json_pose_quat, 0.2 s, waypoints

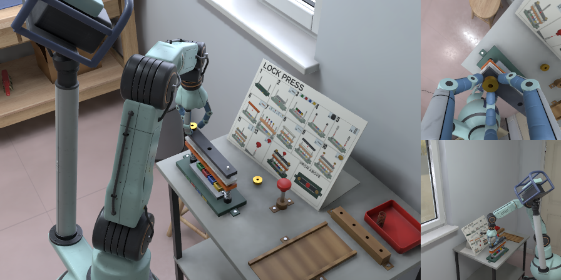R 341 258 966, 0 0 -100, 15 -99 0, 33, tips 0 -25 146, 20 11 146, -22 12 146. Base. Camera -353 -783 1990, 45 61 -65, 81 -59 0
{"arm": {"position": [0.341, 0.258, 0.966], "rotation": [0.002, -0.997, -0.077, 0.000], "gripper": 0.033, "thumb": [0.000, -0.025, 0.146], "index": [0.020, 0.011, 0.146], "middle": [-0.022, 0.012, 0.146]}, "base": [0.000, 0.000, 0.000]}

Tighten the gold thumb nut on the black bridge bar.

{"arm": {"rotation": [-0.001, -0.943, -0.333, -0.003], "gripper": 0.036, "index": [0.022, 0.012, 0.146], "middle": [-0.022, 0.013, 0.146]}}
